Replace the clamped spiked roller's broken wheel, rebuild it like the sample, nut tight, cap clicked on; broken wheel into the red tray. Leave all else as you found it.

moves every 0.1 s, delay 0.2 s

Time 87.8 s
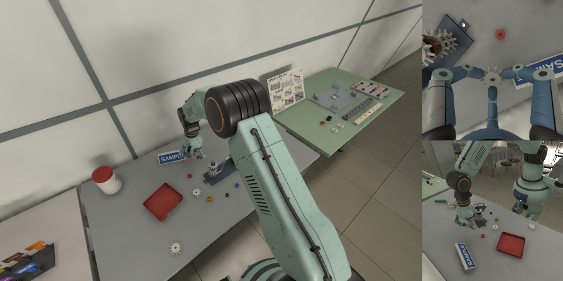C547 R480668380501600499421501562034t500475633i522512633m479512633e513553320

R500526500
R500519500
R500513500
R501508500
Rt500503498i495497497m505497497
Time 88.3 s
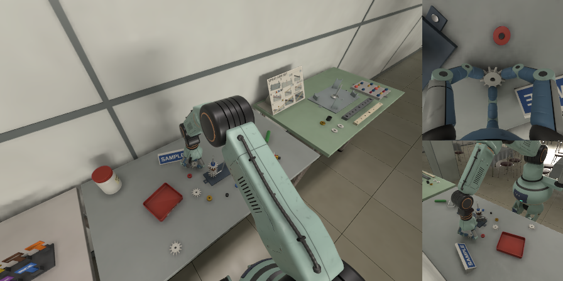C547 R479686381500600500421500561034t500475633i522512633m479512633e510565326

Rt500498499i501501499m498501499
Rt500494500i505503500m494503500
Rt500493501i506504501m493504501
Rt500494501i507504502m494504502
Rt500497500i504502501m496502501
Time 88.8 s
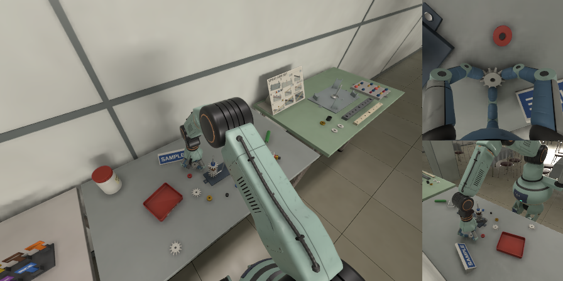C547 R479688382500600500421500561037t500473632i523513631m477513631e510566326

Rt500499500i503502501
Rm498501501
Rt500501500
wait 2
R499497500
R499493500
R500485500i499500500m500500501
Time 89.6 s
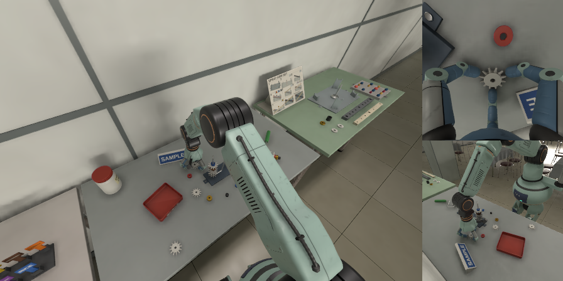C547 R479688381500600500421500561049t500468632i528516632m472516632e510566326

R501478499500499500500i499499500m501499500
R501468499500495500500
R502458499500491500500t500504500i495497499m505497499
R506448496499487500500
R511443492499485499500i495497500m505498500
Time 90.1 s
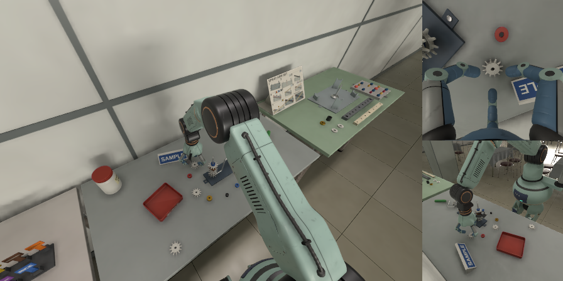C547 R480676381500600500418500557048t500469632i528516633m472516633e512559323

R518442487500484499500i496498500m504498500
R524447481500485500500t500503500i499500500m501499500
R533456475499489500500t500505499i497498498m503498498
R539469472499495500500t500501500i499499499m502499499
R536486474t500502499i496497498m505497498
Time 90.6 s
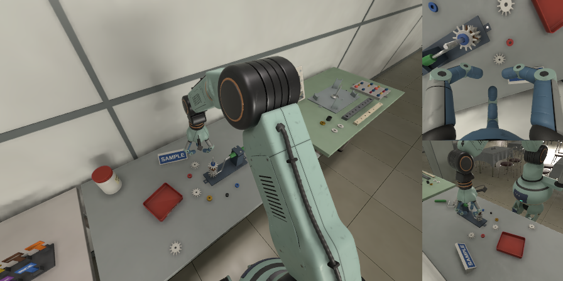C547 R489646374500600501406499533036t500474632i522513632m478513633e520537311

R528500480t500498501i501501501m499500501
R516506489499500499500t500502500i498499500m502499500
R506507496t500499500i501501501m499501501
R501512499t500501500i500500501m499501501
R500518500
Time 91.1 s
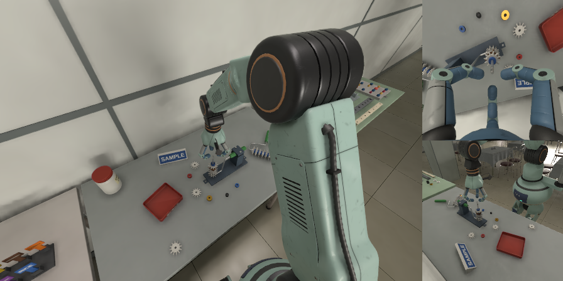C547 R503642364500600500405500530031t500476632i520512631m480511632e529526301

R500526500
R500532500
R500530500
R500523500
R500514499
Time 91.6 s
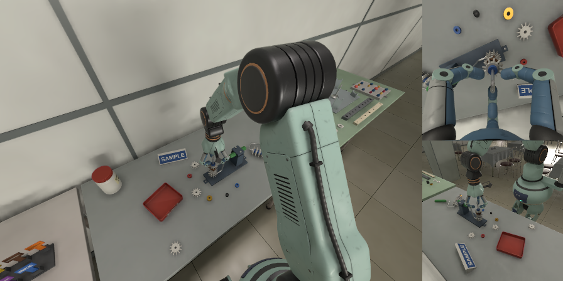C547 R503655364500600500405500530032t500476632i521512632m479512633e527530306

R500507500t500505500i496498500m504497500
R500503500
Ri496497500m504497500
Rt500503500i496497500m505498500
Rt500503500i496497500m505498500
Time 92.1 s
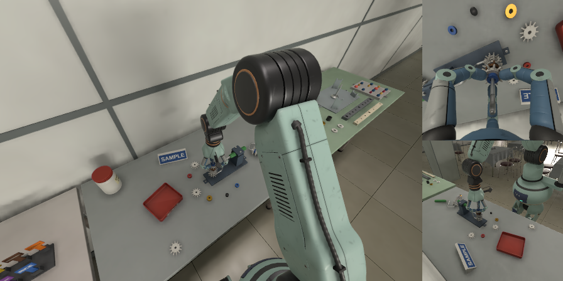C547 R503661364500600500405500531024t500480632i518510633m482510633e526534310

Rt500503500i496498500m505498500
Rt500504500i499500500m505497500
Rt500501499i497499498m503498498
Rt500502497i494497495m505497495
Rt500503496i492496494m506496494
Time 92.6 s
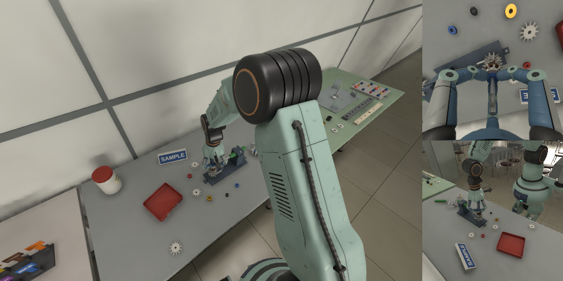C547 R503660364500600500405500531016t500484633i515508633m487508634e526534310

Rt500503498i494497497m505497496
hold
Rt500502499i495498498
hold
Ri495497497
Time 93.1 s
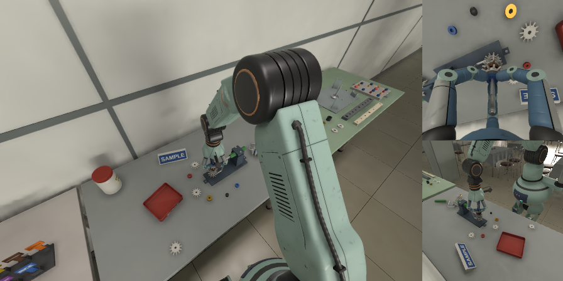C547 R503661364500600500405500531015t500483632i514507632m487507632e526534310

hold
R500496500t500503498
R500492500i494497496
R500487500
R500482500
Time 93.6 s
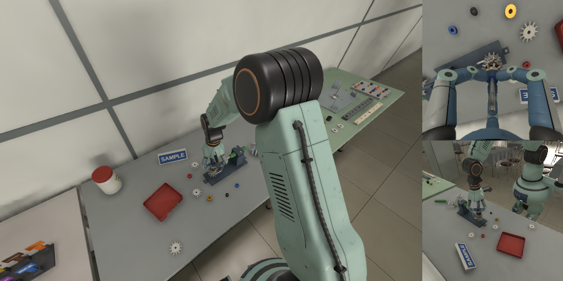C547 R503659364500600500405500531015t500483631i514507632m487507632e526533309

R500478500
R500475500t500504498m506497496
R500472500i493497496
R501473499m506496496
R502479494
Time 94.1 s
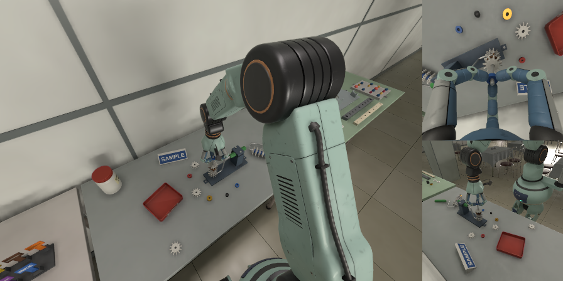C547 R503648364500600500405500531015t500483631i514507632m487507632e528529304

R503487487
R506500470m507496496
R510512454
R512527450
R511539454
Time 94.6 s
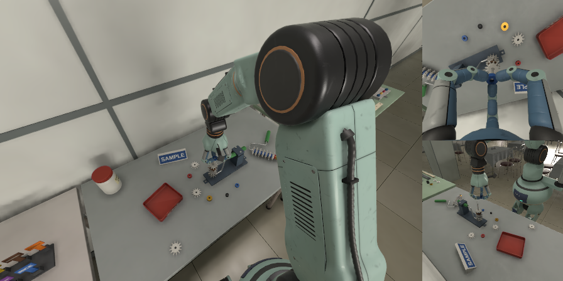C547 R505642354500600500405500530015t500483631i513507632m487507632e531522296

R509549461
R507554470
R505555479
R503553485
R501542493
